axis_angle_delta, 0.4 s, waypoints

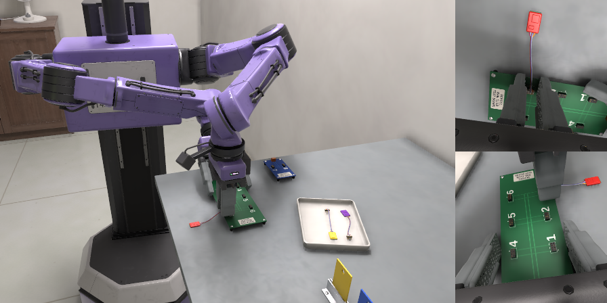R 501 234 21, 77 8 -63, 11 -99 0, 79. L 581 211 26, 1 -1 -100, -99 -11 -1, 17. Camera 1236 74 519, -86 18 -48, 20 98 1

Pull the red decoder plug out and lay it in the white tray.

right position: 0.1 0.0 -1.1; rotation: -0.18 0.98 -0.05 1.2; gripper: 6.9
left position: 0.2 0.0 -0.1; rotation: -0.54 0.84 0.07 0.2; gripper: 0.0
